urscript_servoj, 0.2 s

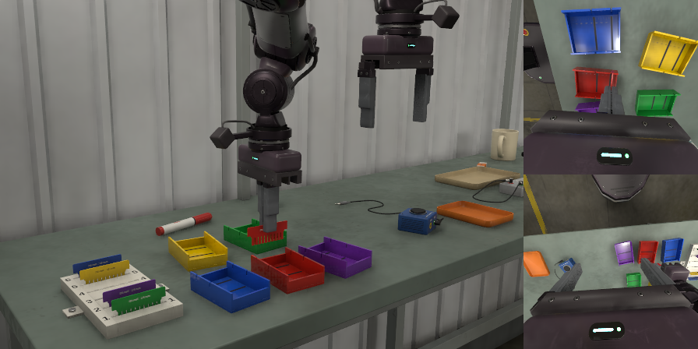R joints 116 30 -107 97 -84 21 154, 495 -131 1099, 0 0 -100, 0 100 0, 110. L joints 92 -1 -115 48 -72 18 48, 600 34 932, 0 1 -100, 100 -6 0, 0. Torso joints 789. Camera -69 539 1198, 79 -58 -22, -59 -81 0
servoj([2.0219, 0.5272, -1.8714, 1.6886, -1.4627, 0.3725, 2.6941]) # right
rq_move(0) # right
servoj([1.6046, -0.0194, -2.0088, 0.8299, -1.2630, 0.3100, 0.8328]) # left
rq_move(254) # left
set_torso([0.789])

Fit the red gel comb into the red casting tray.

servoj([2.0217, 0.5261, -1.8712, 1.6877, -1.4625, 0.3728, 2.6943]) # right
servoj([1.5765, -0.0536, -2.0152, 0.7935, -1.2436, 0.3029, 0.8344]) # left
rq_move(255) # left
